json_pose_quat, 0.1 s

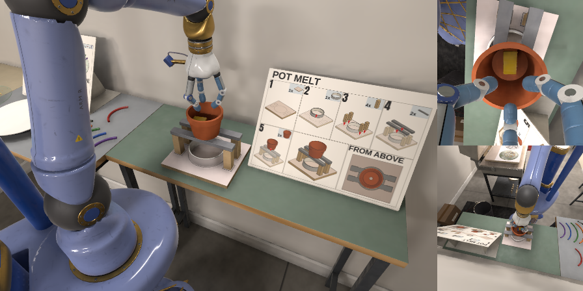R 409 198 208, 0 -1 -100, 96 28 0, 35, tips 0 -26 146, 22 13 146, -22 13 146. Base. Camera 131 -397 606, 36 67 -65, 87 -49 -3
{"arm": {"position": [0.409, 0.198, 0.208], "rotation": [0.002, 0.600, 0.800, -0.003], "gripper": 0.035, "thumb": [0.000, -0.026, 0.146], "index": [0.022, 0.013, 0.146], "middle": [-0.022, 0.013, 0.146]}, "base": [0.000, 0.000, 0.000]}

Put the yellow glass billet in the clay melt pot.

{"arm": {"position": [0.408, 0.198, 0.225], "gripper": 0.059, "thumb": [0.000, -0.040, 0.146], "index": [0.034, 0.020, 0.146], "middle": [-0.035, 0.020, 0.146]}}
